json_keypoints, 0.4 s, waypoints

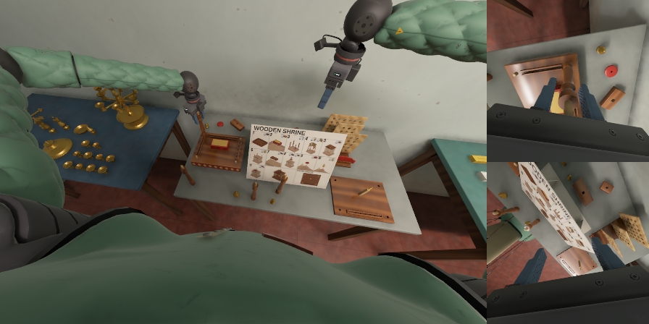R 640 -190 1231, 0 0 -100, 92 -38 0, 79. L 730 344 963, 0 0 -100, 93 -38 0, 40. Base. Head 9 59. Camera 132 12 1589, 51 8 -86, 16 -99 0
{"right": {"points": [639.9, -190.9, 1351.0, 593.8, -171.5, 1231.2, 685.4, -209.3, 1230.8]}, "left": {"points": [730.2, 344.1, 1083.2, 757.8, 332.9, 963.2, 702.5, 355.5, 963.2]}, "base": [0.0, 0.0, 0.000], "head": [0.157, 1.023]}

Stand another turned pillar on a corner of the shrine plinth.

{"right": {"points": [576.1, -137.9, 1325.4, 532.6, -116.4, 1205.6, 618.7, -158.9, 1205.2]}, "left": {"points": [726.9, 347.7, 1172.6, 754.5, 336.4, 1052.6, 699.2, 359.0, 1052.6]}}
